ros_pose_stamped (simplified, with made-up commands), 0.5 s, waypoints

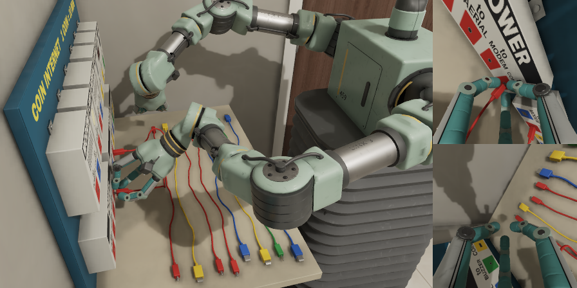R 612 -259 975, 5 -70 -71, -5 71 -71, 21, tips 0 -19 147, 16 9 146, -16 9 146. L 683 88 956, 79 9 -61, 60 6 79, 17, tips 0 12 143, 17 -8 145, -18 -8 146. Base. Camera 556 709 1504, -12 -80 -58, -99 15 0
right_pose: {position: {x: 0.6119, y: -0.2591, z: 0.9748}, orientation: {x: -0.035, y: 0.924, z: -0.381, w: 0.014}}
right_gripper: {position: 0.0213}
right_thumb: {thumb_x: 0.0000, thumb_y: -0.0187, thumb_z: 0.1466}
right_index: {index_x: 0.0163, index_y: 0.0094, index_z: 0.1465}
right_middle: {middle_x: -0.0159, middle_y: 0.0091, middle_z: 0.1461}
left_pose: {position: {x: 0.6830, y: 0.0885, z: 0.9559}, orientation: {x: 0.599, y: 0.667, z: 0.331, w: 0.294}}
left_gripper: {position: 0.0173}
left_thumb: {thumb_x: 0.0000, thumb_y: 0.0120, thumb_z: 0.1434}
left_index: {index_x: 0.0167, index_y: -0.0078, index_z: 0.1454}
left_middle: {middle_x: -0.0176, middle_y: -0.0083, middle_z: 0.1458}
base: {forward: 0.0000, left: 0.0000, turn_left: 0.000}

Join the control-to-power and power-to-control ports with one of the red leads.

right_pose: {position: {x: 0.6121, y: -0.2592, z: 0.9748}, orientation: {x: -0.035, y: 0.924, z: -0.381, w: 0.014}}
right_gripper: {position: 0.0219}
right_thumb: {thumb_x: 0.0000, thumb_y: -0.0190, thumb_z: 0.1464}
right_index: {index_x: 0.0168, index_y: 0.0097, index_z: 0.1462}
right_middle: {middle_x: -0.0162, middle_y: 0.0093, middle_z: 0.1463}
left_pose: {position: {x: 0.6760, y: 0.0876, z: 0.9554}, orientation: {x: 0.602, y: 0.661, z: 0.332, w: 0.301}}
left_gripper: {position: 0.0282}
left_thumb: {thumb_x: 0.0000, thumb_y: 0.0261, thumb_z: 0.1480}
left_index: {index_x: 0.0180, index_y: -0.0093, index_z: 0.1457}
left_middle: {middle_x: -0.0176, middle_y: -0.0103, middle_z: 0.1468}
